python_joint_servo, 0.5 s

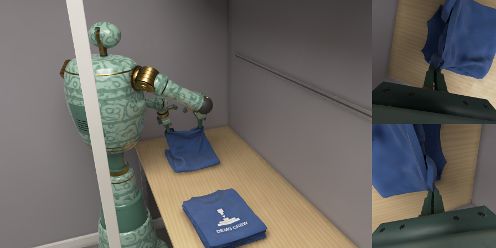R joints 42 49 -61 91 76 -78 -75, 481 -296 186, 25 7 -96, 67 70 23, 3. L joints 46 -13 -87 76 61 -110 78, 338 -147 189, 32 0 -95, -67 -70 -23, 4. Torso joints 528. Base. Camera -1290 -1130 1072, 81 43 -41, 45 -89 -4
right.servo_j([0.740, 0.849, -1.062, 1.588, 1.323, -1.366, -1.306])
right.gripper.move(0.003)
left.servo_j([0.806, -0.235, -1.523, 1.324, 1.067, -1.924, 1.355])
left.gripper.move(0.004)
torso.move(0.528)
base.move(0.000, 0.000, 0.000)

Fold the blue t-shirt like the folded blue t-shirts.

right.servo_j([0.747, 0.866, -1.063, 1.619, 1.319, -1.364, -1.289])
right.gripper.move(0.001)
left.servo_j([0.810, -0.235, -1.522, 1.345, 1.067, -1.951, 1.376])
left.gripper.move(0.000)
torso.move(0.475)
